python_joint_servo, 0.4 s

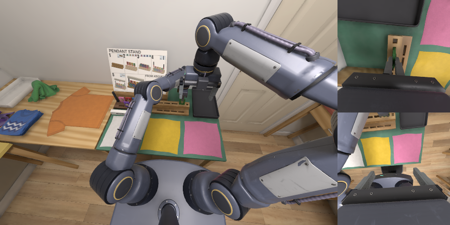R joints -30 14 9 86 -18 93 40, 370 -76 421, 0 0 -100, 0 -100 0, 110. L joints -21 76 8 39 -27 76 -57, 620 -47 125, 0 0 -100, -100 0 0, 7. Torso joints 555. Base. Head 5 55. Camera 45 6 758, 57 5 -82, 9 -100 0
right.servo_j([-0.531, 0.240, 0.152, 1.505, -0.306, 1.624, 0.701])
right.gripper.move(0.110)
left.servo_j([-0.375, 1.318, 0.134, 0.685, -0.467, 1.322, -0.996])
left.gripper.move(0.007)
torso.move(0.555)
base.move(0.000, 0.000, 0.000)
head.move(0.089, 0.959)

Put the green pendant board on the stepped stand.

left.servo_j([-0.369, 1.331, 0.132, 0.694, -0.469, 1.300, -0.994])
left.gripper.move(0.004)
head.move(0.089, 0.958)
